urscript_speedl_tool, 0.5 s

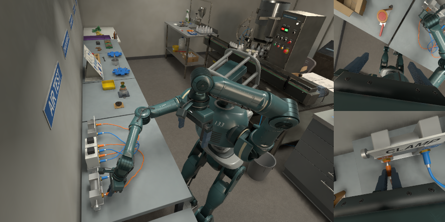R -243 899 546, -41 90 -13, -33 -1 94, 12. L 110 451 503, 0 100 0, -59 0 81, 110. Base. Camera 952, 3 58 82, 100 -5 0

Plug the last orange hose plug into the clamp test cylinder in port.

speedl(in_tool([0.025, 0.004, 0.011, 0.00, 0.03, 0.00]), a=5) # right
rq_move(255) # right
speedl(in_tool([0.000, 0.000, 0.000, 0.00, 0.00, 0.00]), a=5) # left
rq_move(0) # left
set_base([0.000, 0.000, 0.000])
